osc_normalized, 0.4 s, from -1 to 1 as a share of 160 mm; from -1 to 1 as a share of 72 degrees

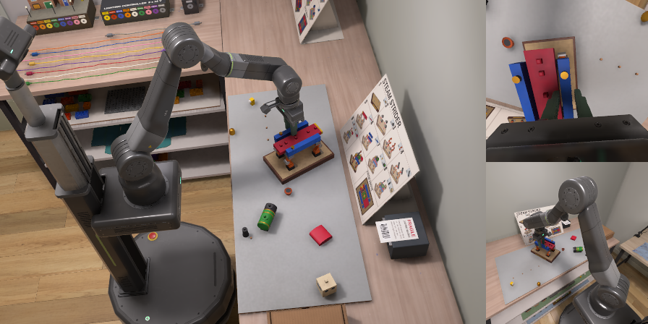R 590 131 139, 0 0 -100, -44 90 0, 27. Base. Camera 524 -1143 1548, -6 63 -77, 99 -5 -12

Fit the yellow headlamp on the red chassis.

[-0.003, 0.005, 0.078, -0.001, 0.001, 0.010, 0.51, 0.000, 0.000, 0.000]
